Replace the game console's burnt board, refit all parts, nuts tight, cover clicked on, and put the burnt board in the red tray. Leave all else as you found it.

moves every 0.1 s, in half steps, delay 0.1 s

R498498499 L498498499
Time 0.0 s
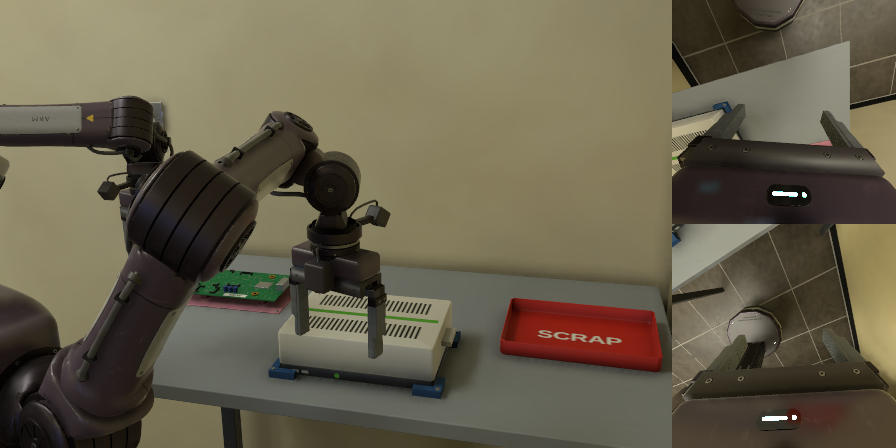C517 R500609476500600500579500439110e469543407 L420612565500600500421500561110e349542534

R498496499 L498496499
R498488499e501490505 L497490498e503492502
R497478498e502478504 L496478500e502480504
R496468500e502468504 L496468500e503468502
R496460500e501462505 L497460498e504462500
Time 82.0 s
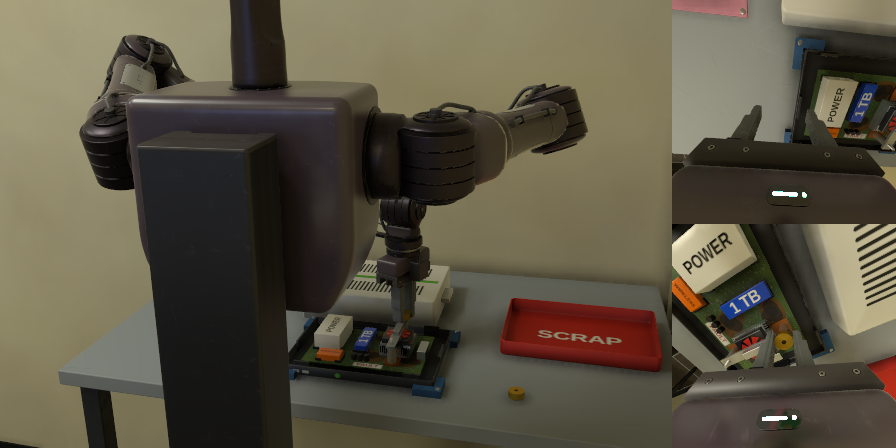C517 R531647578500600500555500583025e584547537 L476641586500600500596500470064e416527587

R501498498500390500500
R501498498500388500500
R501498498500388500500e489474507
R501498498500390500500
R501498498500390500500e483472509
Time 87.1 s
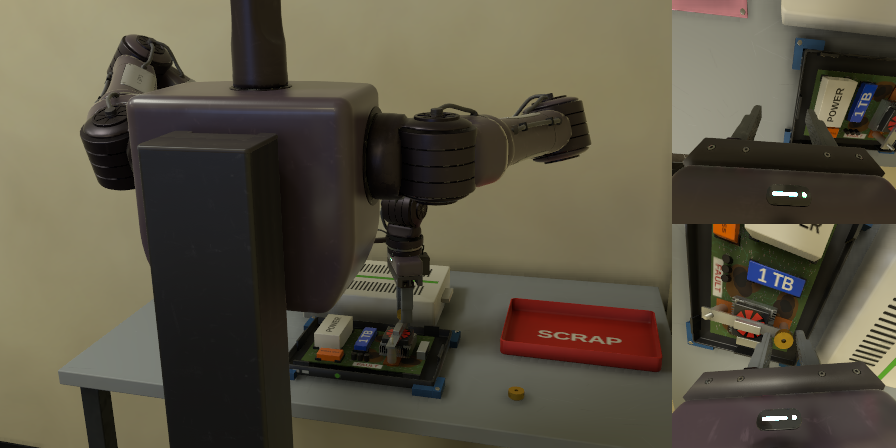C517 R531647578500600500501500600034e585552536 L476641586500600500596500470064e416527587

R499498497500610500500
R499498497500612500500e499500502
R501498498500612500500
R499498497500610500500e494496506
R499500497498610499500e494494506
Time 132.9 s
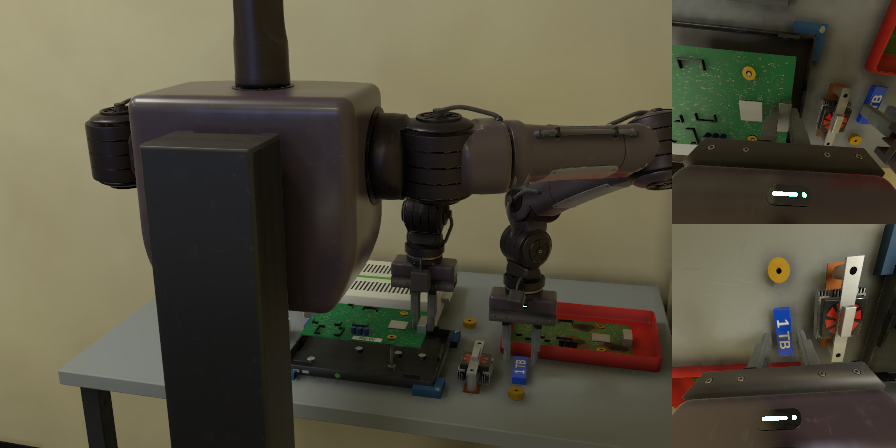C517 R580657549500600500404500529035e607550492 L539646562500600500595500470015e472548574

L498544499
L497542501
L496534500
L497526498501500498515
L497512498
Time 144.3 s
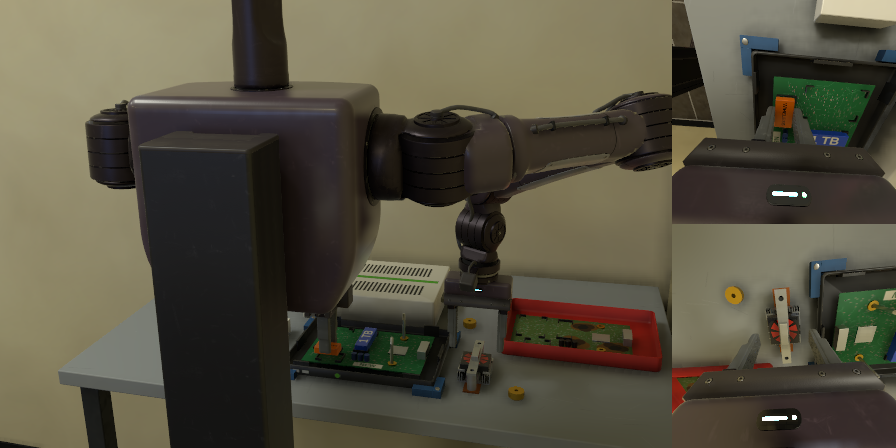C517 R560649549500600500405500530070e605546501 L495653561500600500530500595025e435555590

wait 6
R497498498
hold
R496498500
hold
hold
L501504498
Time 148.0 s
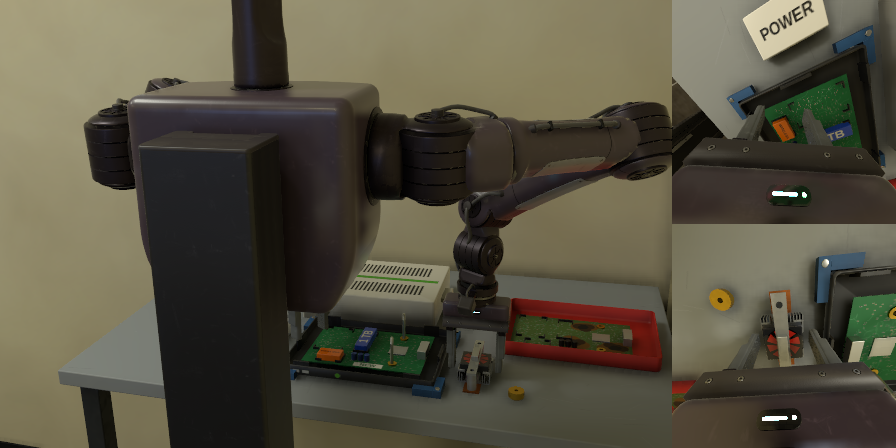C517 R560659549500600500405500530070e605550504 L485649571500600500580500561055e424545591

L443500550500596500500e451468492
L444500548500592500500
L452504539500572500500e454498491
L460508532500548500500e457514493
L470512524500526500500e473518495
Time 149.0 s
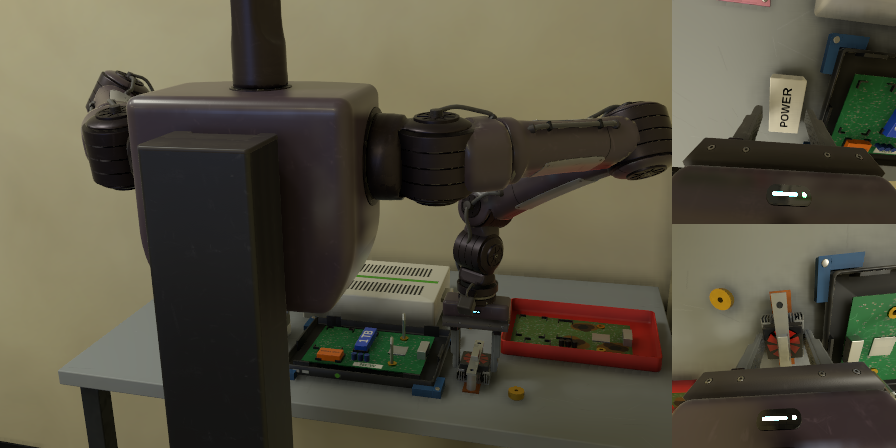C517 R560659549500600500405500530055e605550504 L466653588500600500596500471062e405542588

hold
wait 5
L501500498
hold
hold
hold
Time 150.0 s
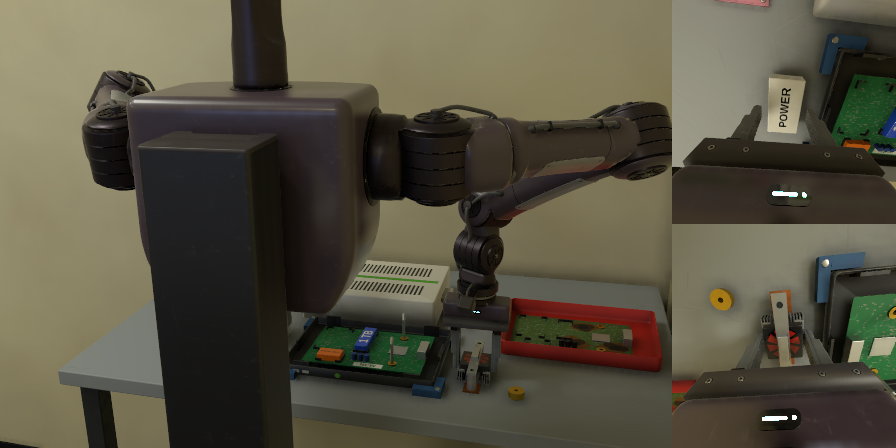C517 R560659549500600500405500530055e605550504 L467653588500600500596500471064e405542588

L500516500
L501532503500502500500
L502536501
L500530500e505530503
L498516499e499524502
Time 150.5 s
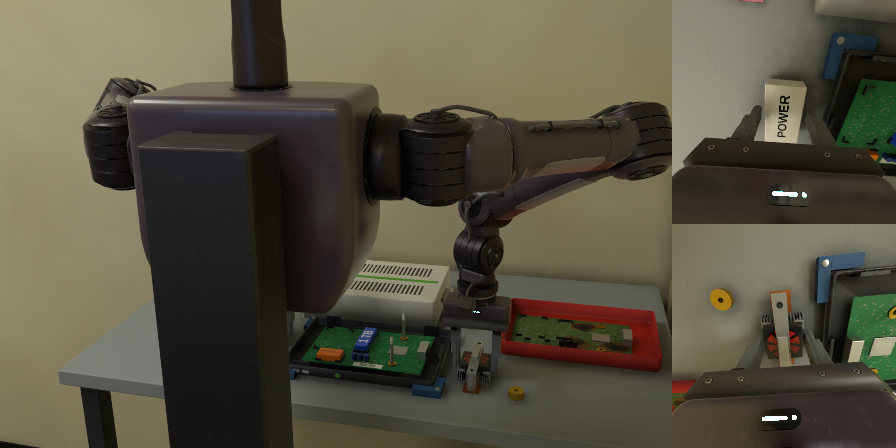C517 R560659549500600500405500530055e605550504 L467658589499600500596500471064e407545588

L497504498e500508500
Le502502501
L499498497501500498477
hold
L498500499500500500500
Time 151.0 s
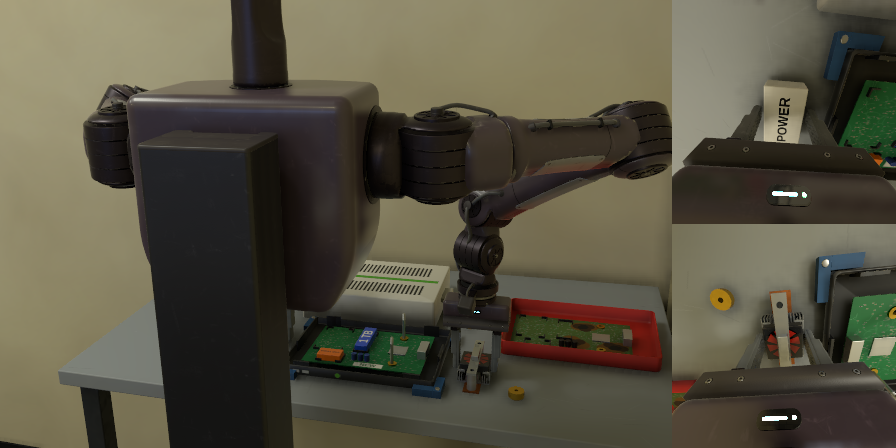C517 R560659549500600500405500530055e604550504 L467660589500600500596500471064e406548588

hold
hold
hold
hold
hold
L499476497
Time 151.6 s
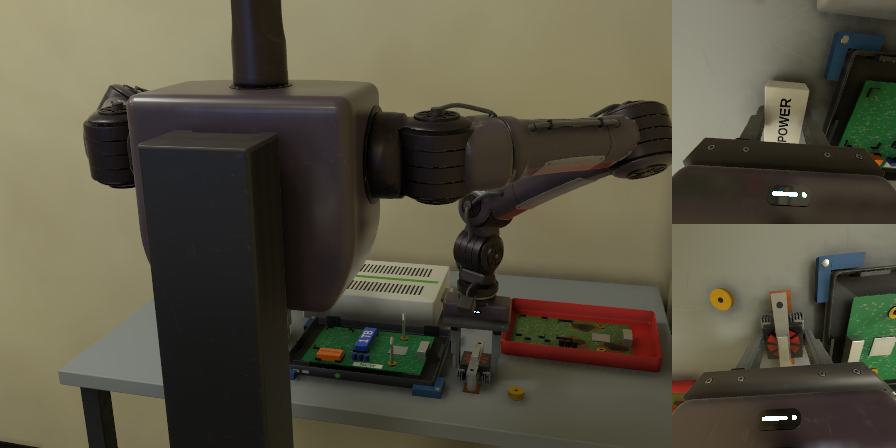C517 R560659549500600500405500530055e604550504 L467660589500600500596500471049e406548588

L505452496
L529442490
L553444480
L575464475e572484512
L588486473
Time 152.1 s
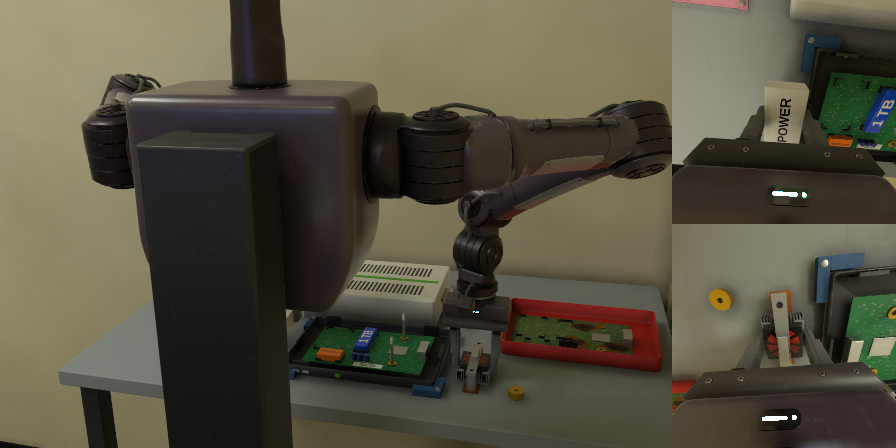C517 R560659549500600500405500530055e604550504 L473650587500600500596500471049e409544589

L583496475
L567498477
L548498482
L534500485
L521504492
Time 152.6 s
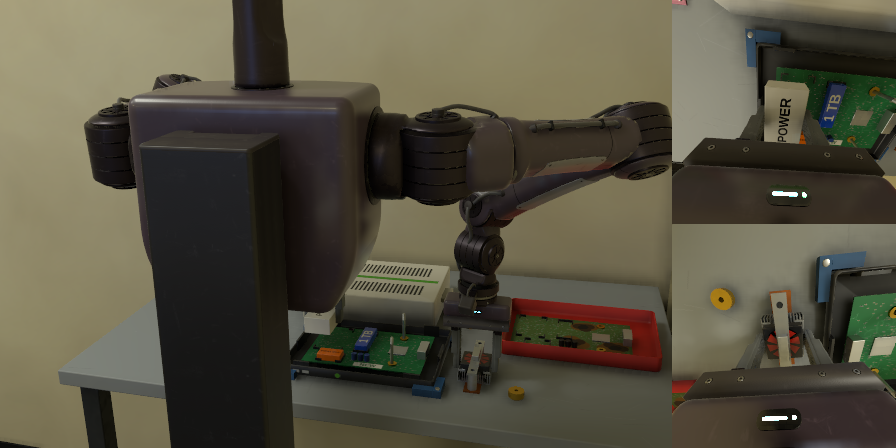C517 R560659549500600500405500530055e605550504 L495648580500600500596500471049e429545590

L515510495
L506516497
L499520497
L497512498
hold
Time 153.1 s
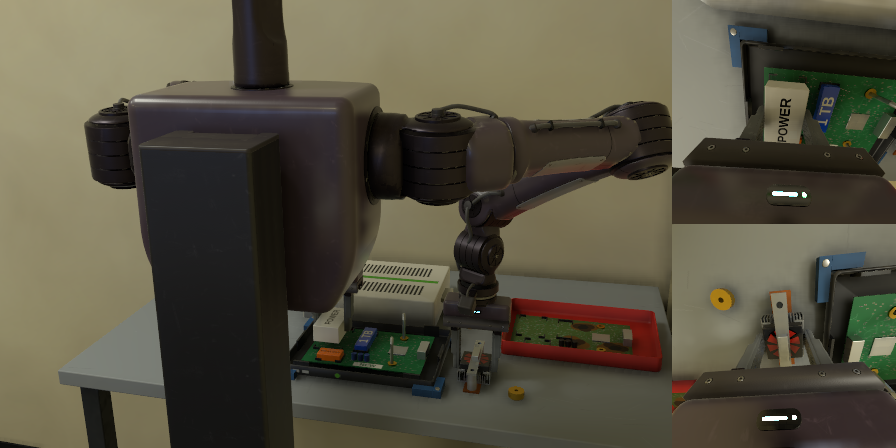C517 R560659549500600500405500530055e604550504 L498652580500600500596500471049e433548590

hold
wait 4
L501504503500502500500
L502510504
L501512503
L500510500
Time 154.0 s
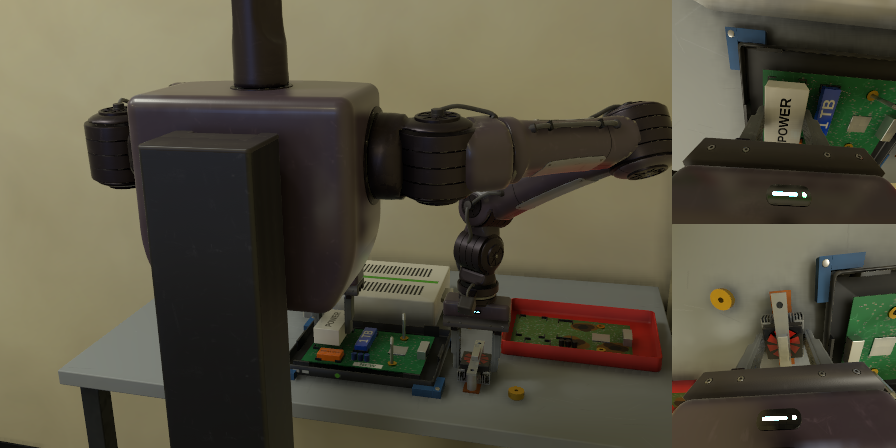C517 R560659549500600500405500530055e604550504 L498654580500600500595500470049e434549590

L498508499
L497508498
hold
hold
hold
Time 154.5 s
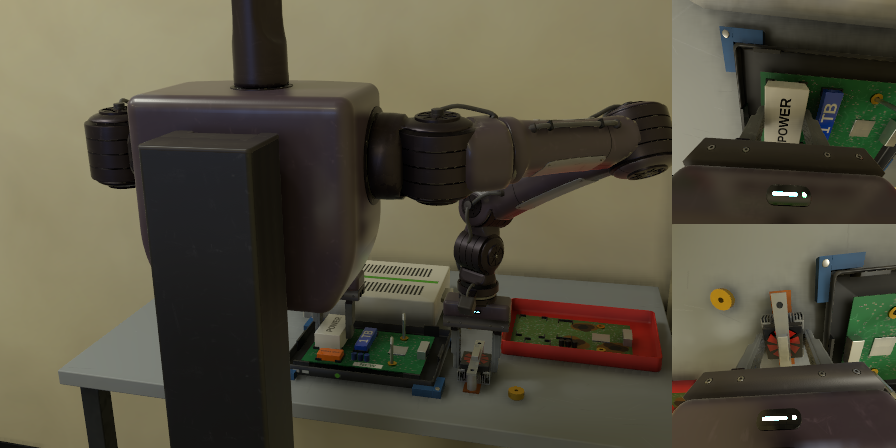C517 R560659549500600500405500530055e604550504 L498656580500600500595500470049e435550590

L498502499500500500514
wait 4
L497500498
hold
hold
hold
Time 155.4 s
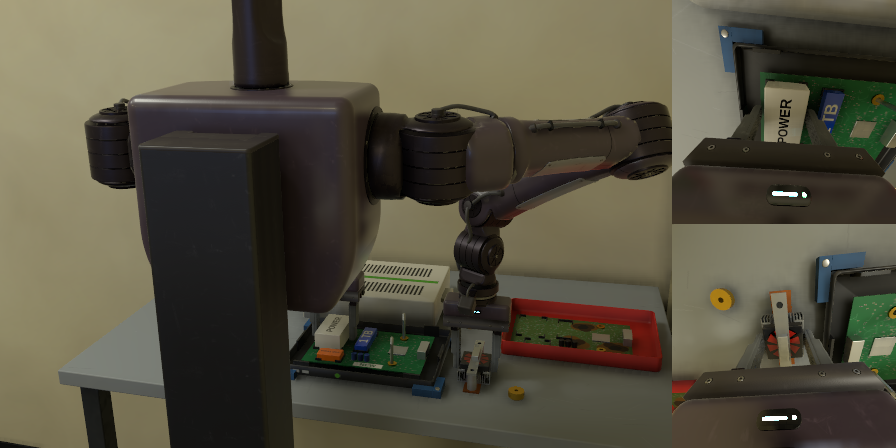C517 R560659549500600500405500530055e605550504 L498657580500600500595500470063e435550590

R498476499 L498474499
R498452499 L496452502500498500500
R496438500 L494438518501484498500e487462499
R490434501 L488440537500468500506e477464500
R482436508 L481460568500446500500
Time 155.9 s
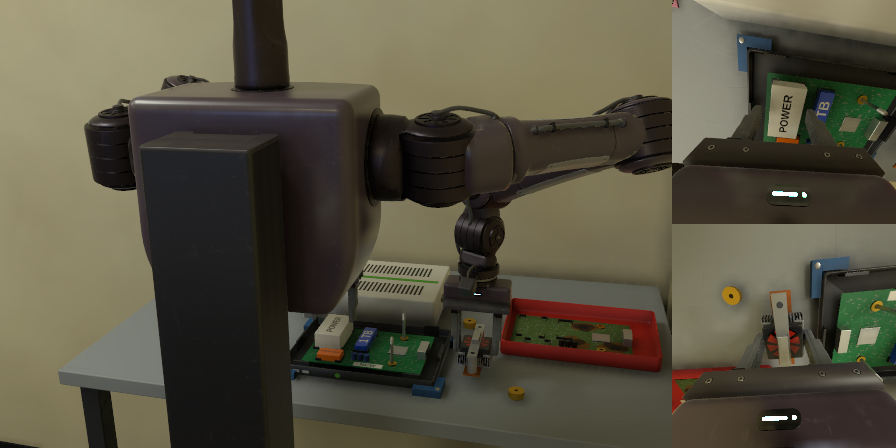C517 R560649549500600501405500530055e605547501 L498647583500600500598500478063e432545590

R469444517 L478486589500428500510
R457460526 L473500600500422500500
R448474529e477480563 L473500600500420500515
R443486529 L474500599500420500500
R443494529 L475498597502422501504
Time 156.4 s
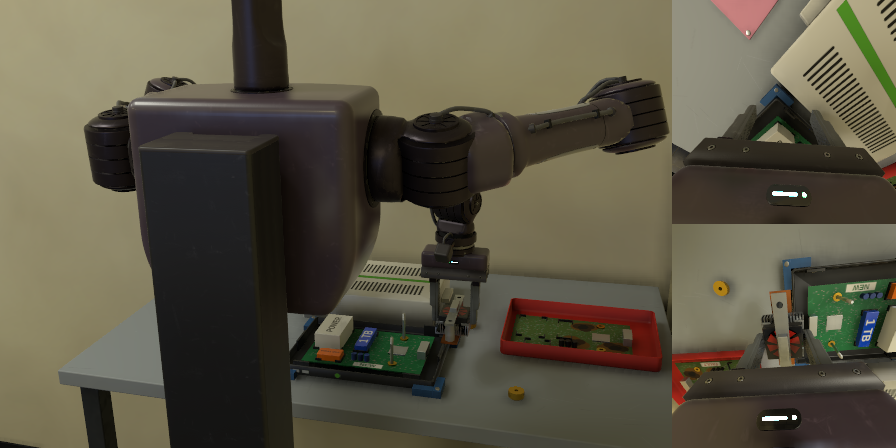C517 R551638554500600500405500530055e602542509 L492644606500600500592500538078e426546591

R445498526 L474498594502422501500e521508501
R452498525 L476498595501422498503e533502499
R461500519e476502541 L479500587503432499500e537508496
R470502515 L479504574502446501500
R480502507 L486502555502468501500
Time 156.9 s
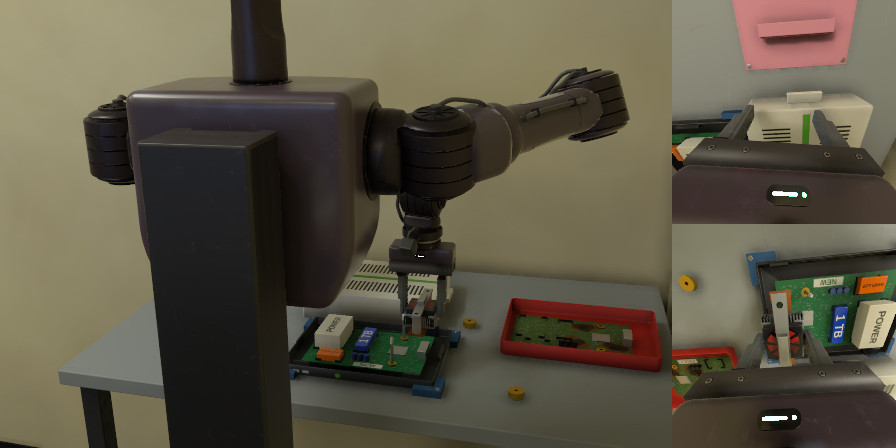C517 R537638562500600500405500530055e595540524 L486645634500600500539500592085e431548590

R487496506 L493500535501488498500
R490498501 L495504513
R493498500
R496498500
L498498496502500501500
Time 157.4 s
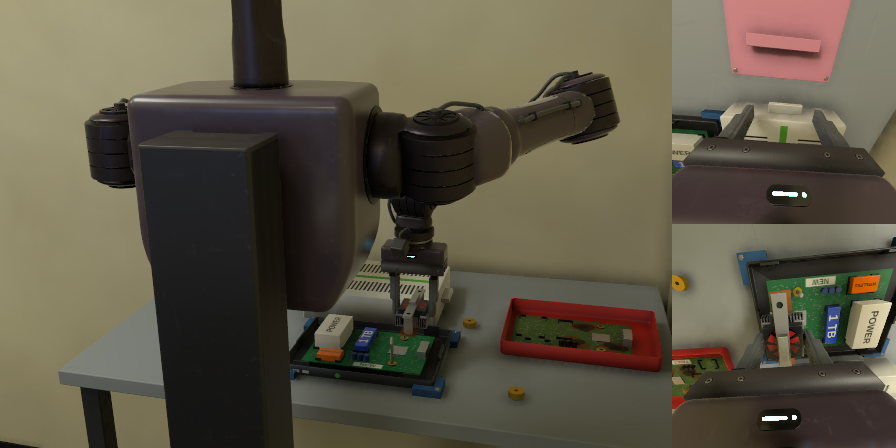C517 R534638563500600500405500530055e592542528 L484645642500600500530500595085e436551590

hold
hold
hold
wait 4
L496498495
hold
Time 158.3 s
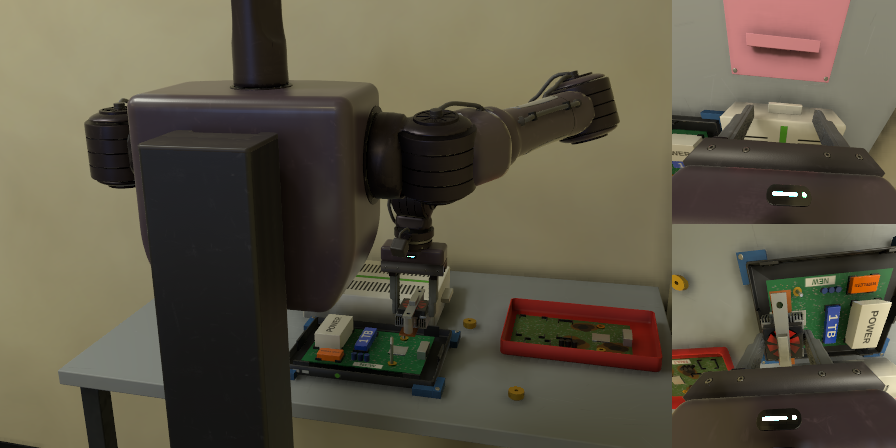C517 R535638564500600500405500530055e592542528 L484645642500600500530500595085e436551590

hold
hold
R485498502
R472498504
R469498505 L498500496
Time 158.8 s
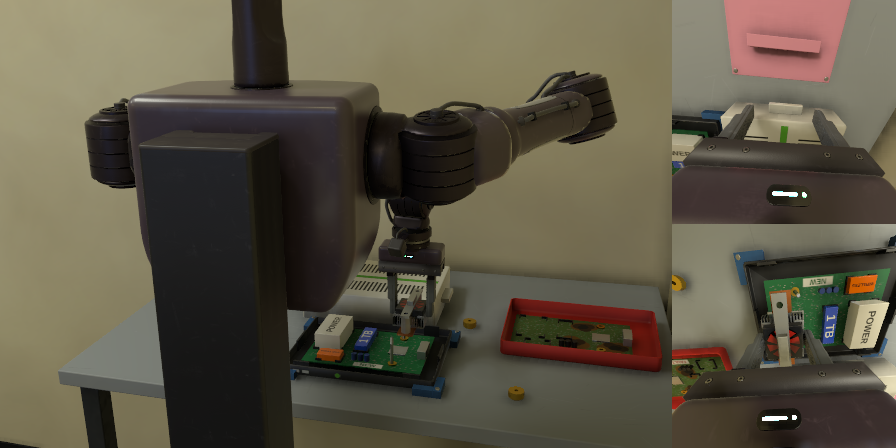C517 R533639564500600500405500530055e592542529 L484645641500600500530500595085e436550590

R475500504
R483500501
R488500500
R493498500
R496498500
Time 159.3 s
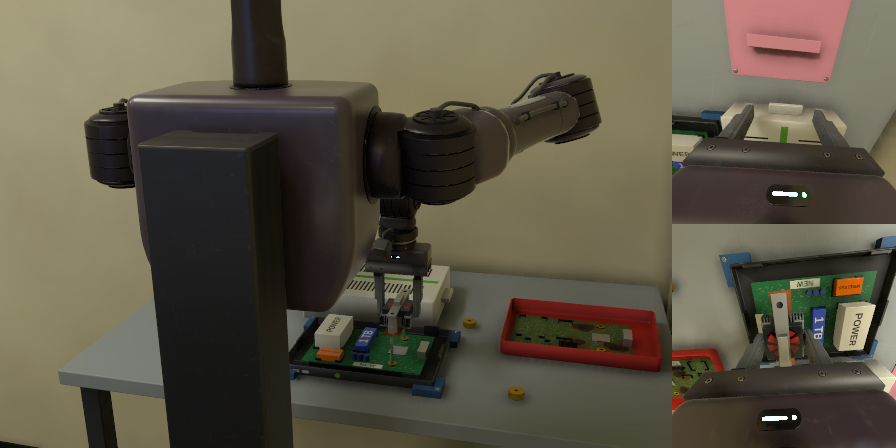C517 R528639565500600500405500530055e588543533 L484645641500600500530500595085e436551590

R497502498
R498506499
R498508499
R499508497
R499508497
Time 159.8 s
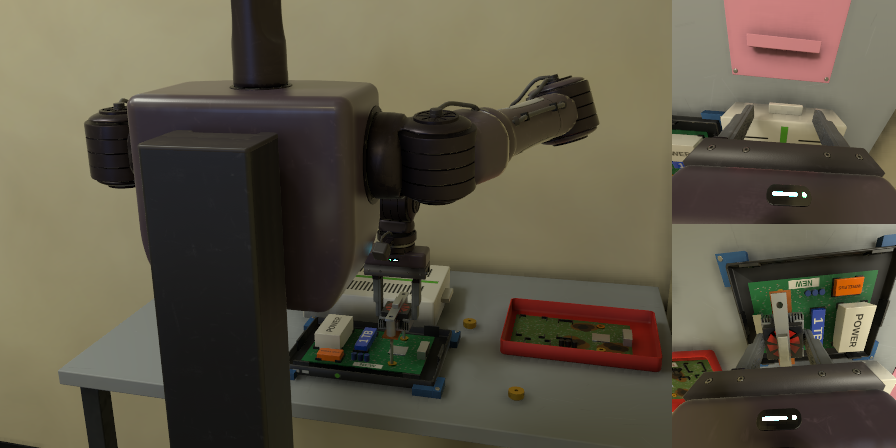C517 R527641566500600500405500530055e587544534 L484645641500600500530500595085e436551590

R499506497
hold
R499500497
hold
hold
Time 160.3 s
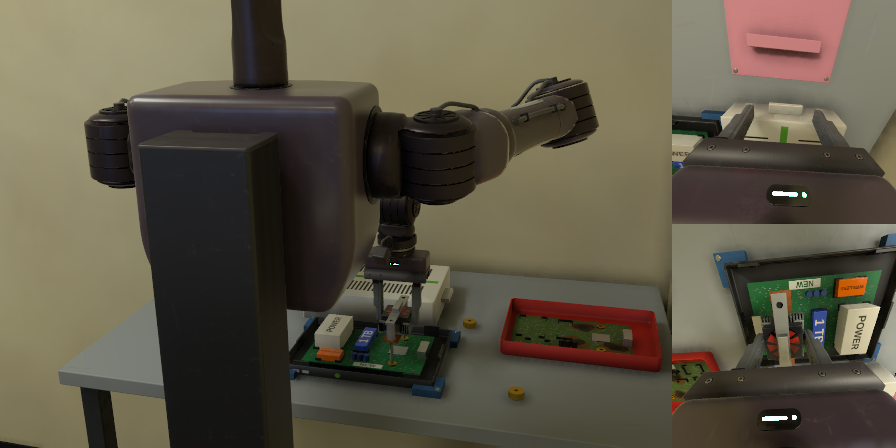C517 R527643566500600500405500530055e587545534 L484645641500600500530500595085e436551590

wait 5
R501512498
R501528498
R499532497 L498498496
R499526497
R499522497
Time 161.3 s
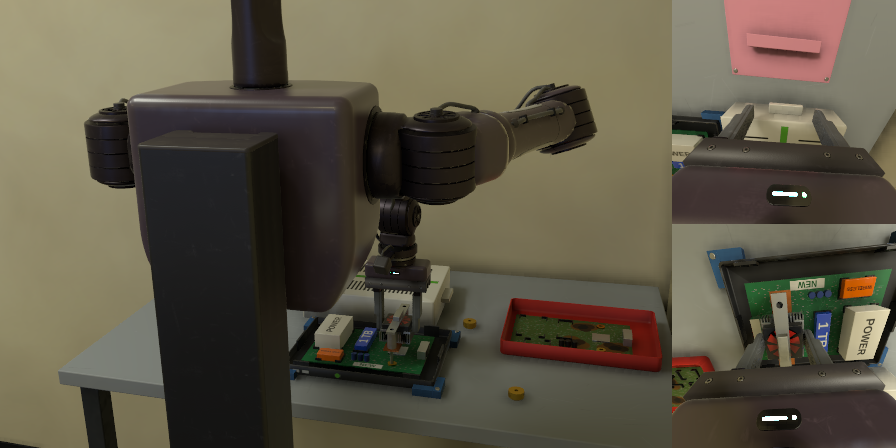C517 R528648566500600500405500530055e587547535 L484645641500600500530500595085e436551590

R498518496e493506508
R497518498
R498516499500500500515
R499510497
hold
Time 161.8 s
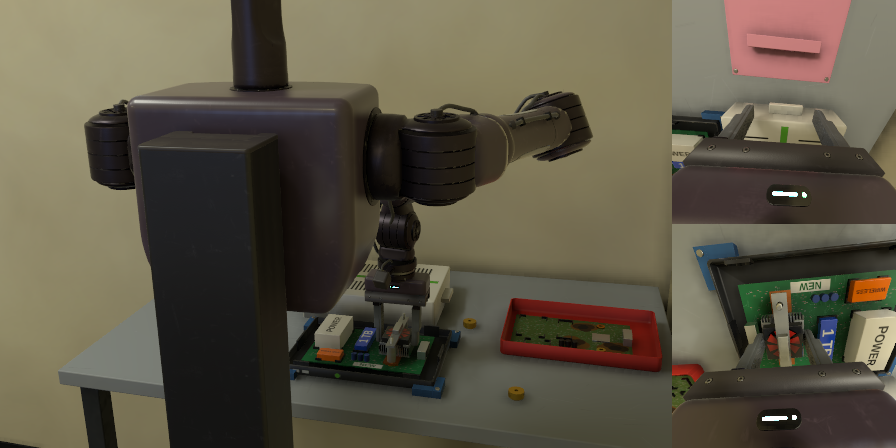C517 R527654566500600500405500530055e585550536 L484645641500600500530500595085e435551590

hold
hold
hold
R498474499
R502450497500498500497
R515438486500486500500
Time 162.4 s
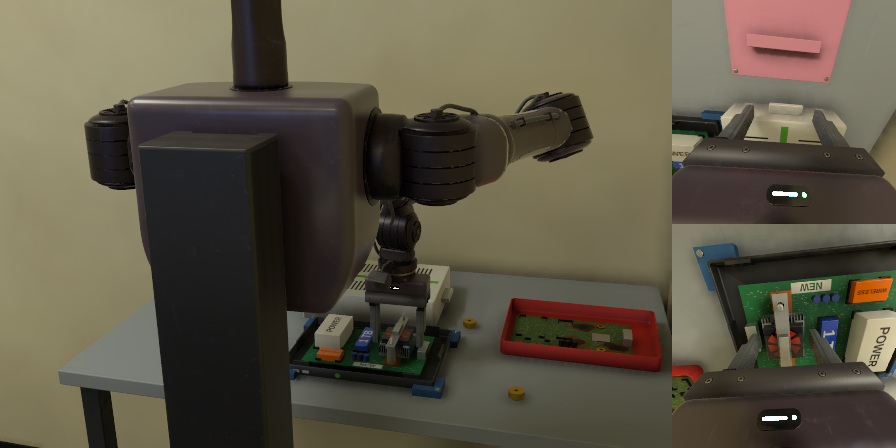C517 R527652565500600500405500530070e586549536 L484645641500600500530500595085e435551590

R533442471500468500500
R556464452500448500500
R574488437500432500500e551480421
R584500433500424500486
R585500432498422499479
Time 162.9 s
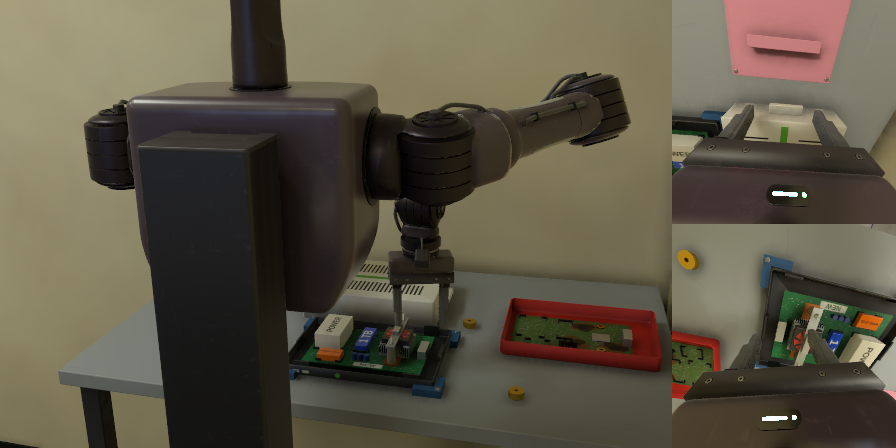C517 R539641556500600501400500493067e597541521 L484645641500600500530500595085e435551590

R582500432498422499500
R582498432500422500494
R581498434500424500500
R574500437500428500500
R554510453500446500500
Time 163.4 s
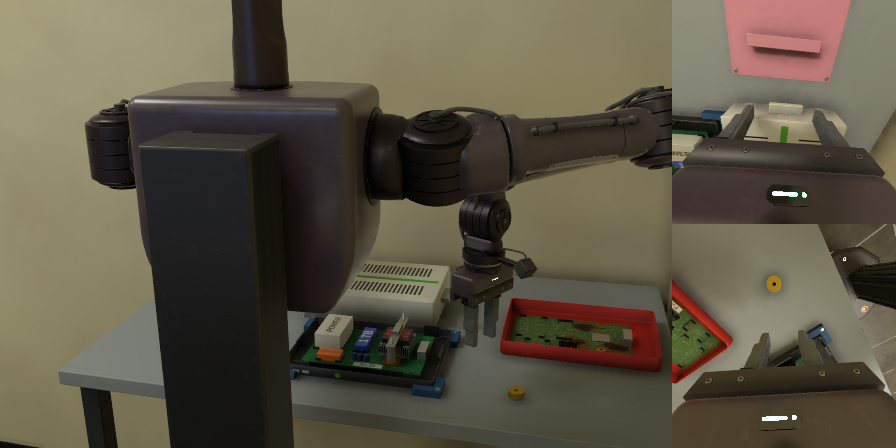C517 R562641538499600500430500428040e607544486 L484645641500600500530500595085e436551590

R534520469499468497500
R519526483499486497500
R509528493498496499497
R503528495
R504528493e500510504 Le510502499
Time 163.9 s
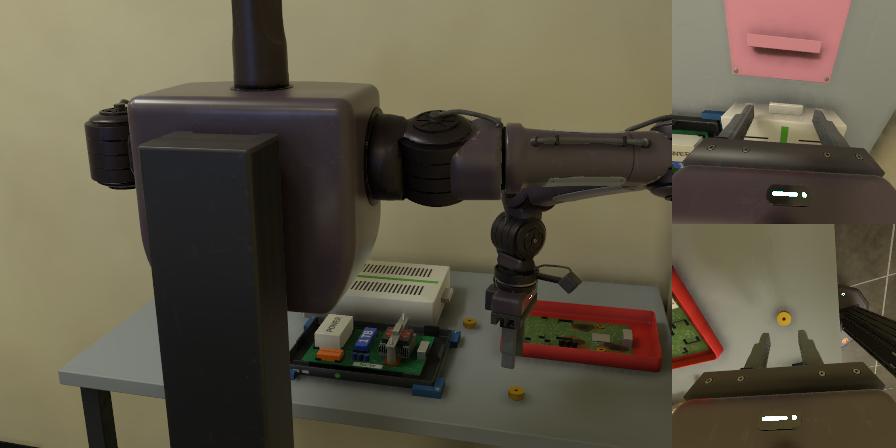C517 R572647531500600500453500412040e607549472 L484645641500600500530500595085e436551590

R504528493
R502528492
R503528495
R503526495
R502514497
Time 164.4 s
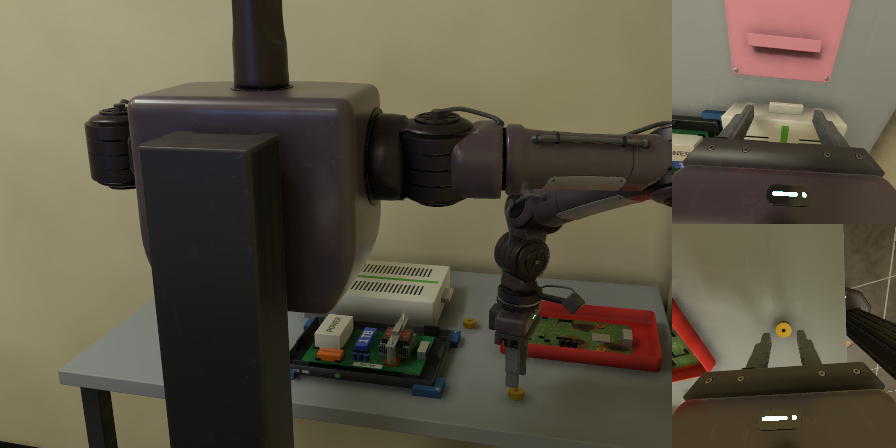C517 R573655529500600499453499412037e607551473 L484645641500600500530500595085e436551590

hold
hold
hold
hold
hold
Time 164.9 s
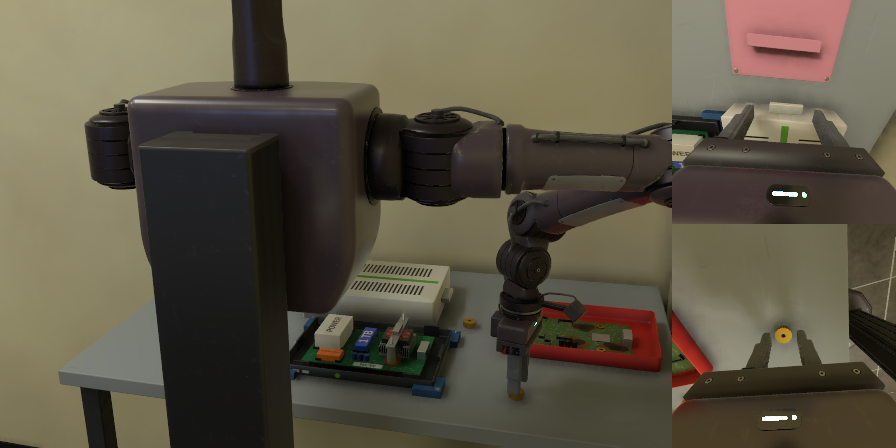C517 R574657529500600500453500412037e607551473 L484645641500600500530500595085e436551590

hold
R496498500
hold
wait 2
R498510499
R497520501
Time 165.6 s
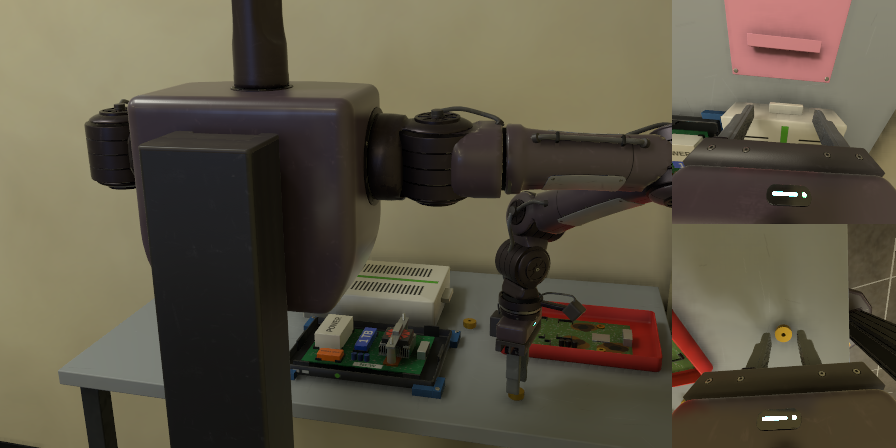C517 R573657529500600500453500412037e607551474 L484645641500600500530500595085e436551590

R497522501
R498518499e501508510
hold
R498502496
hold
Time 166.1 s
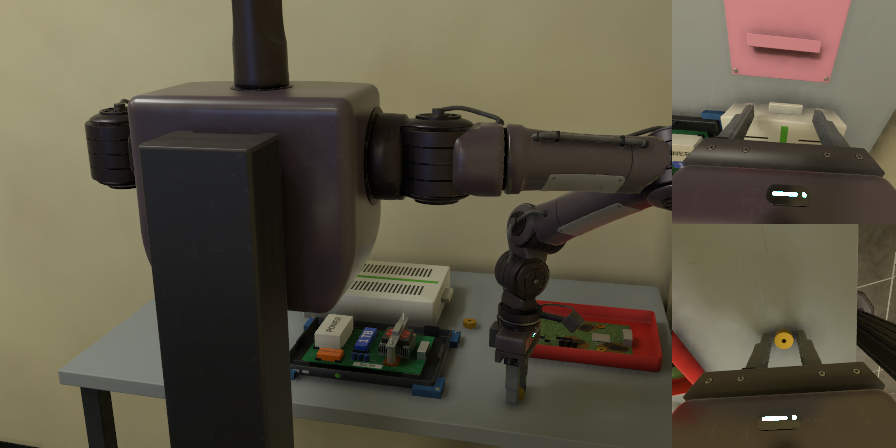C517 R573662529500600499453499412037e607553476 L484645641500600500530500595085e436551590

R498498499500498500482
hold
hold
hold
R497498498
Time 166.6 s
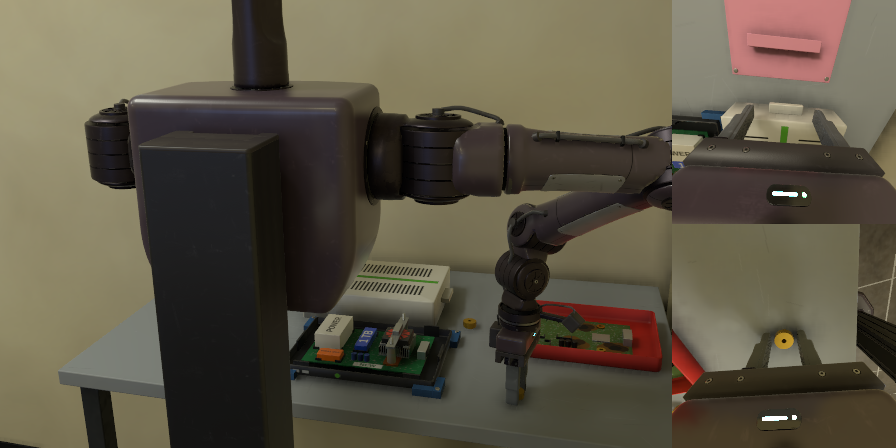C517 R573662529500600500454499411034e607553476 L484645641500600500530500595085e436551590

hold
hold
hold
R498474499
R498448499
R492428502501496498500
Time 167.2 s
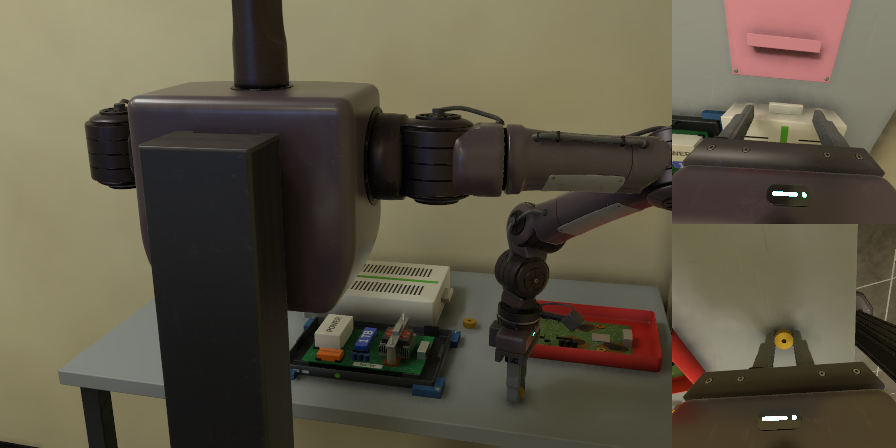C517 R573660529500600500454499411025e607552475 L484645641500600500530500595085e436551590

R483420506500488500500
R462428521500466500500
R438448538500444500500
R419472550498428499500
R410490554498420499500e491488641
